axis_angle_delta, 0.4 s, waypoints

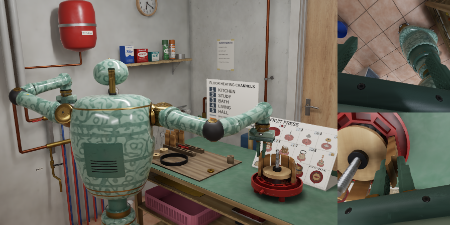R 23 -706 173, 1 1 -100, 39 92 1, 13. L 361 376 295, 0 0 -100, 0 -100 0, 110. Base. Camera -1484 -454 714, 97 12 -21, 11 -99 -3

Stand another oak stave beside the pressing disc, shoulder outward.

right position: 0.0 0.0 -1.0; rotation: 0.00 -0.11 0.99 0.2; gripper: 0.0
left position: 0.0 0.0 0.0
base: 0.0 0.0 0.0
